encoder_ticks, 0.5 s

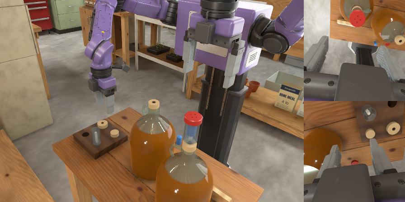R joints 109 23 57 82 89 82 -151, 563 -116 236, 0 0 -100, -7 -100 0, 57. L joints 152 28 31 84 -5 -102 55, 530 253 479, 0 0 -100, 0 -100 0, 94. Torso joints 760. Base. Camera 952 490 692, -62 -59 -52, -70 71 2
3294,2311,2696,2978,3066,2980,335,57,3780,2369,2400,2998,1987,890,2675,94,760,0,0,2048

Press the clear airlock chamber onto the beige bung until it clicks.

3185,2327,2667,2889,3050,2898,244,57,3780,2370,2400,2999,1986,890,2675,94,761,0,0,2048
